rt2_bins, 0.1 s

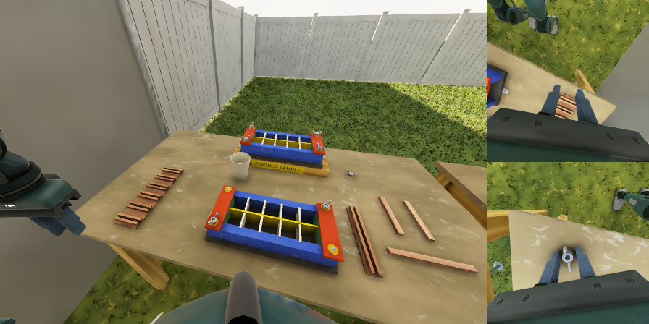R 155 -673 12, 2 0 -100, -20 98 0, 30. L 298 369 215, -1 0 -100, -2 100 0, 30. Base. Head 0 38. Camera 115 1 534, 79 0 -62, 0 -100 0

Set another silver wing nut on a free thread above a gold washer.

0 128 128 127 128 128 128 178 128 128 128 128 128 128 185 128 128 128 128 128
